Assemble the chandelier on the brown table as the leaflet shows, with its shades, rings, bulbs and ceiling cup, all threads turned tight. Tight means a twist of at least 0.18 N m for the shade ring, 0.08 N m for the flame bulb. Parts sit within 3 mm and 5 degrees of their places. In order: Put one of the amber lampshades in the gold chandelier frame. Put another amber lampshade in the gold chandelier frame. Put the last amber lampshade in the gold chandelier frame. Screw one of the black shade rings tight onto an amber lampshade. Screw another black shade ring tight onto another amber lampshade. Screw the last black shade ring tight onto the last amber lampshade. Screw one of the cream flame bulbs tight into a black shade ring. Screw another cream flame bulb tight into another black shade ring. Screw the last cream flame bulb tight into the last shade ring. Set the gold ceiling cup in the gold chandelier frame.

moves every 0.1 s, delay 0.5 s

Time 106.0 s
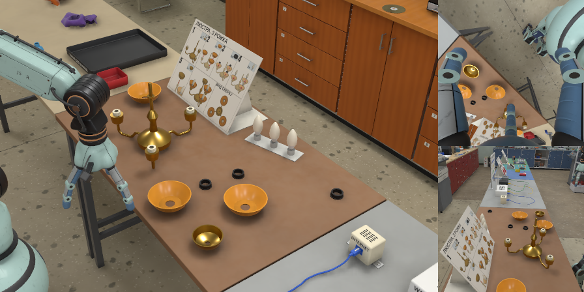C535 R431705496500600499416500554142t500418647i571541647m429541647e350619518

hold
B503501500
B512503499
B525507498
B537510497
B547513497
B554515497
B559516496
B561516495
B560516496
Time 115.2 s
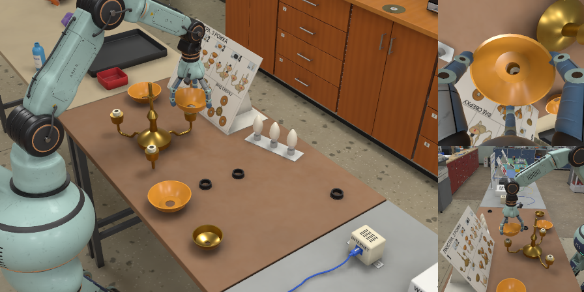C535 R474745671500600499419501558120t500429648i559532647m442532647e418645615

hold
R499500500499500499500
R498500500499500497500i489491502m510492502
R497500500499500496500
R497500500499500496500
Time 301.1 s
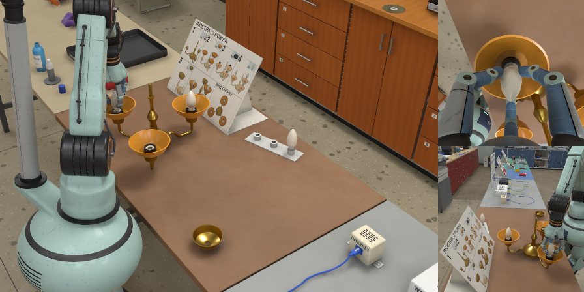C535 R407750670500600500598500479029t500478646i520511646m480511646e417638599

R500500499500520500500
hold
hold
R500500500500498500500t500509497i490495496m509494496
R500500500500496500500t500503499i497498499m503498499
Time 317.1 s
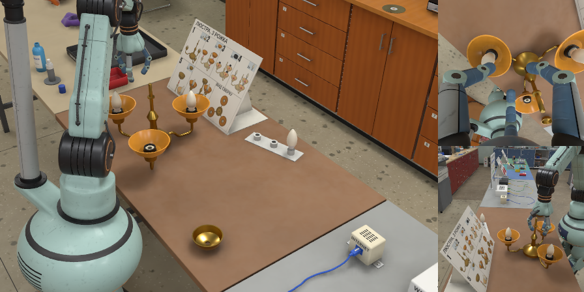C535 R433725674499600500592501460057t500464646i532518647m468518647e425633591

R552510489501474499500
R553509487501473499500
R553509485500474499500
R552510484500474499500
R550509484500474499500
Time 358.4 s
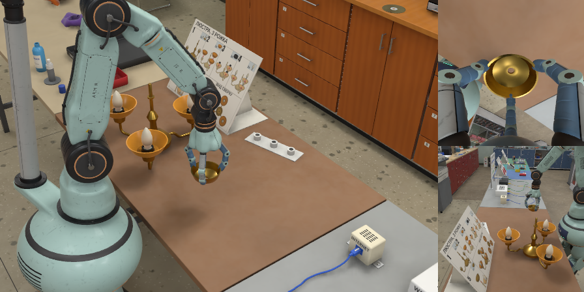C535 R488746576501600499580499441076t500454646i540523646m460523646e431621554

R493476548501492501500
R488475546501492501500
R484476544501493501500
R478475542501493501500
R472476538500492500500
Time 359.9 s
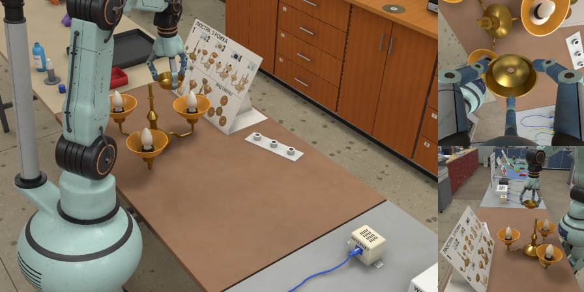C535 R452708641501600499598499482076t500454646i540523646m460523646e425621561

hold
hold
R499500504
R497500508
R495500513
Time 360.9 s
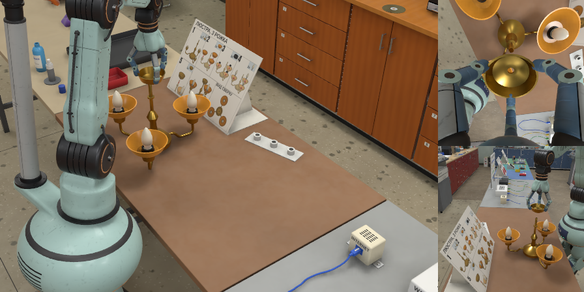C535 R443709647500600500599500487076t500454646i540522646m460523646e425622565

R499506500
R500506500
R500506500
R500506500
R500509499
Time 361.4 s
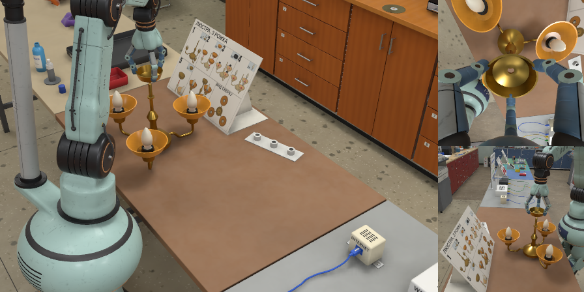C535 R441713653500600500599500487076t500454646i540522646m460523646e425624571

R500512499
R500514500
R500515500
R500515500
R500513500
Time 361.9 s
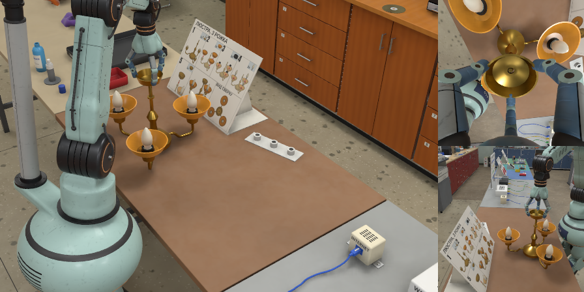C535 R441716653500600500599500487076t500454646i540522646m460523646e426624572

R500511500
R500508500
R500504500
hold
hold
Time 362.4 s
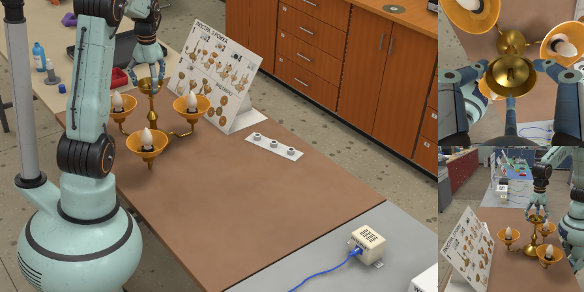C535 R441724653500600500599500487076t500454646i540522646m460523646e426625574

hold
R500500500
Rt500505499i494496499m506496499
Rt500499500i500500501m500500501
Rt500498500i502501500m498501500
Rt500496500i503502500m497502500
Rt500490500i509505500m491505500
Rt500488500i511506500m490506500
Rt500492500i508505500
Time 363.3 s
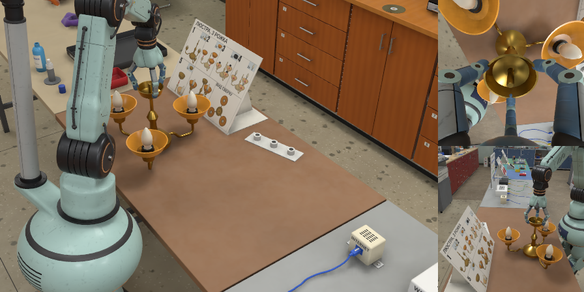C535 R441726653500600500599500487077t500453646i540523646m459523646e426625575

hold
hold
hold
hold
hold
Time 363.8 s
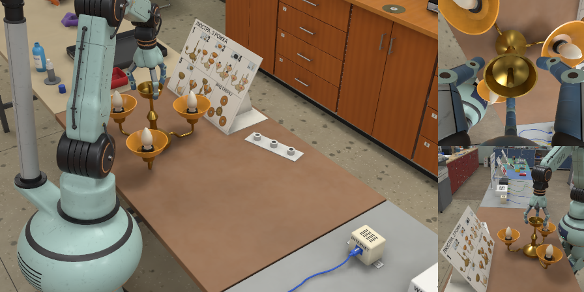C535 R441726653500600500599500487100t500441647i550528647m450528647e426625575

R500494500t500492500i507504500m493504500
R500487500
R500477500
R500469499
R499462495
R497459488
R494462478
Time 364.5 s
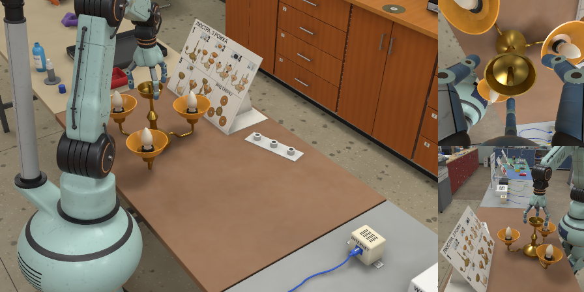C535 R441722653500600501599500487118t500433647i558533647m442533647e426625574

R492470470
R491479467499499500500
R492487471
R494492479
R496495487
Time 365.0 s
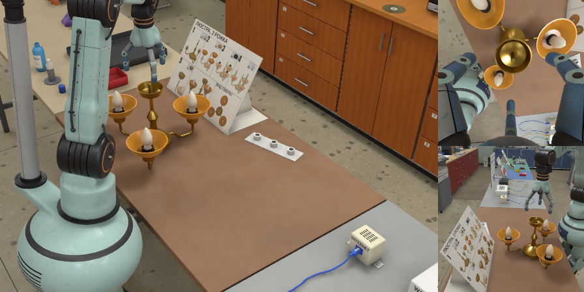C535 R439702646500600501599500486120t500432647i559534647m441534647e424621563

R499498494
R500500498
hold
hold
hold
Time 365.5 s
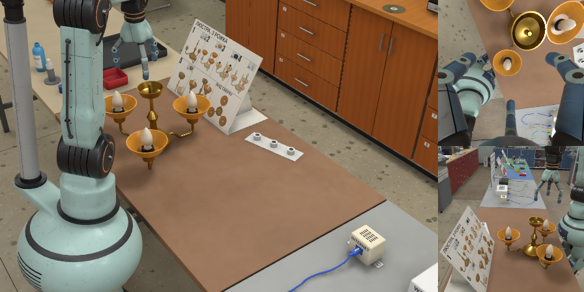C535 R436697634500600501599500487120t500432647i559534647m441534647e420619549

hold
hold
hold
hold
hold
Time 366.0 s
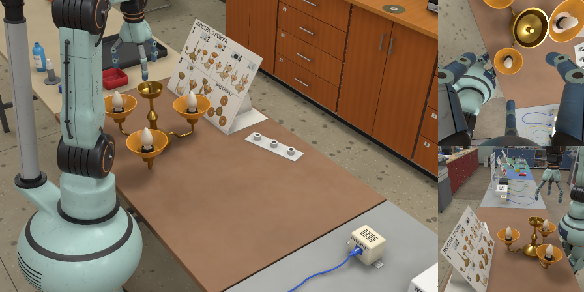C535 R436697633500600500599500487120t500432647i559534647m441534647e420618549

hold
hold
hold
hold
hold
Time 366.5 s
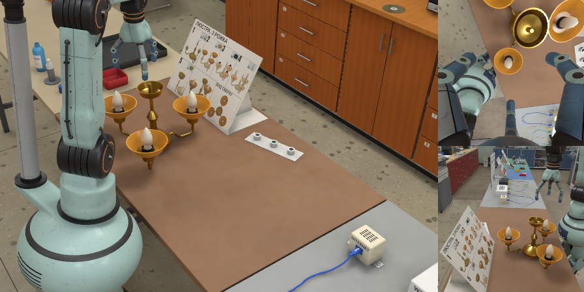C535 R436697633500600500599500487120t500432647i559534647m441534647e420618549

done
